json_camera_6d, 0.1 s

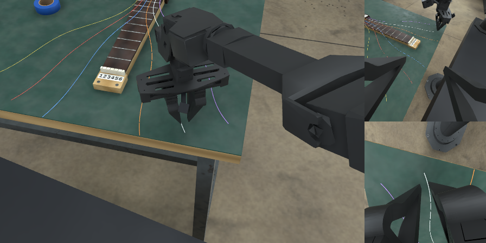R 3 -11 661, 1 61 79, -96 22 -15, 14. L -340 -130 567, 77 34 53, 3 82 -57, 66. Camera 1380, 0 -63 -77
{"right": {"position": [0.003, -0.011, 0.661], "rotation": [0.263, 0.764, -0.589, -0.965, 0.215, -0.151], "gripper": 0.014}, "left": {"position": [-0.340, -0.130, 0.567], "rotation": [0.632, -0.458, -0.625, 0.030, 0.820, -0.571], "gripper": 0.066}}

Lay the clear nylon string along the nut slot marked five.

{"right": {"position": [0.000, -0.006, 0.666], "rotation": [0.251, 0.751, -0.611, -0.967, 0.216, -0.132], "gripper": 0.014}, "left": {"position": [-0.340, -0.130, 0.567], "rotation": [0.631, -0.458, -0.626, 0.031, 0.821, -0.570], "gripper": 0.066}}
